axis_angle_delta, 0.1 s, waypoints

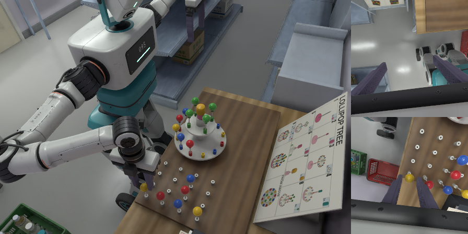R 326 -392 109, 0 1 -100, 100 9 0, 39. L 250 300 259, 0 0 -100, 0 -100 0, 128. Base. Camera 612 -690 823, -31 61 -73, 92 40 -6

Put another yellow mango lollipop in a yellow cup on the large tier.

right position: 0.1 0.0 -0.9; rotation: 0.20 -0.59 0.78 0.4
left position: 0.1 -0.1 0.0
base: 0.0 0.0 0.0
